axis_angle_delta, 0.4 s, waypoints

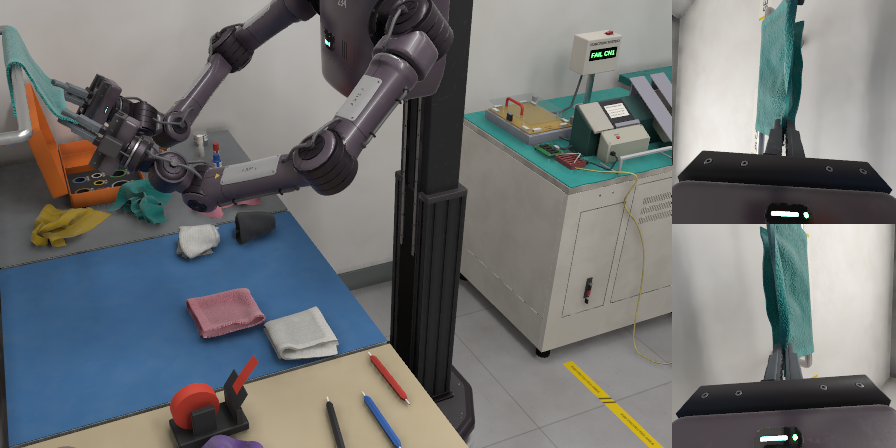R 690 -182 1220, 80 21 57, -58 0 82, 4. L 693 6 1224, 76 -37 53, 57 0 -82, 5. Base. Camera 770 1390 1744, -35 -79 -50, -91 41 -1

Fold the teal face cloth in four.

right position: -4.9 -0.1 -0.4; rotation: 0.00 1.00 0.00 15.0; gripper: 0.0
left position: -5.1 0.1 -0.7; rotation: 0.00 1.00 -0.03 14.7; gripper: 0.4
base: 0.0 0.0 0.0
